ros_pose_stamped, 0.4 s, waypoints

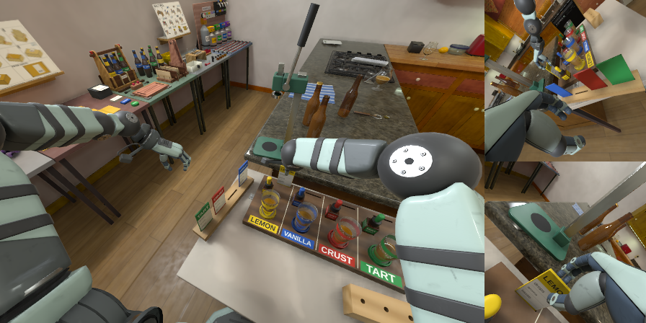R 622 -53 128, 10 0 -100, 97 -22 10, 26, tips 13 20 105, 20 59 105, 5 58 105, -8 34 55. L 488 330 187, -1 0 -100, -35 94 0, 37, tips 13 -15 104, 20 -64 105, 5 -64 105, -9 -34 55. Base. Camera 134 20 639, 68 15 -71, 22 -98 0
right_pose: {position: {x: 0.6220, y: -0.0528, z: 0.1278}, orientation: {x: 0.779, y: 0.625, z: 0.038, w: 0.031}}
right_gripper: {position: 0.0256}
right_thumb: {thumb_x: 0.0130, thumb_y: 0.0203, thumb_z: 0.1048}
right_index: {index_x: 0.0202, index_y: 0.0586, index_z: 0.1053}
right_middle: {middle_x: 0.0049, middle_y: 0.0583, middle_z: 0.1054}
right_ring: {ring_x: -0.0085, ring_y: 0.0335, ring_z: 0.0555}
left_pose: {position: {x: 0.4884, y: 0.3297, z: 0.1873}, orientation: {x: 0.176, y: -0.984, z: -0.001, w: 0.003}}
left_gripper: {position: 0.0370}
left_thumb: {thumb_x: 0.0127, thumb_y: -0.0145, thumb_z: 0.1044}
left_index: {index_x: 0.0198, index_y: -0.0643, index_z: 0.1052}
left_middle: {middle_x: 0.0049, middle_y: -0.0640, middle_z: 0.1050}
left_ring: {ring_x: -0.0085, ring_y: -0.0341, ring_z: 0.0549}
base: {forward: 0.0000, left: 0.0000, turn_left: 0.000}

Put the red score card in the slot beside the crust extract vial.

right_pose: {position: {x: 0.6101, y: -0.0452, z: 0.1878}, orientation: {x: 0.779, y: 0.625, z: 0.038, w: 0.031}}
right_gripper: {position: 0.0257}
right_thumb: {thumb_x: 0.0130, thumb_y: 0.0197, thumb_z: 0.1047}
right_index: {index_x: 0.0204, index_y: 0.0588, index_z: 0.1048}
right_middle: {middle_x: 0.0048, middle_y: 0.0585, middle_z: 0.1054}
right_ring: {ring_x: -0.0084, ring_y: 0.0335, ring_z: 0.0556}
left_pose: {position: {x: 0.4882, y: 0.3295, z: 0.1876}, orientation: {x: 0.176, y: -0.984, z: -0.001, w: 0.003}}
left_gripper: {position: 0.0371}
left_thumb: {thumb_x: 0.0132, thumb_y: -0.0148, thumb_z: 0.1045}
left_index: {index_x: 0.0194, index_y: -0.0641, index_z: 0.1055}
left_middle: {middle_x: 0.0048, middle_y: -0.0632, middle_z: 0.1050}
left_ring: {ring_x: -0.0085, ring_y: -0.0342, ring_z: 0.0546}
base: {forward: 0.0001, left: 0.0008, turn_left: 0.000}
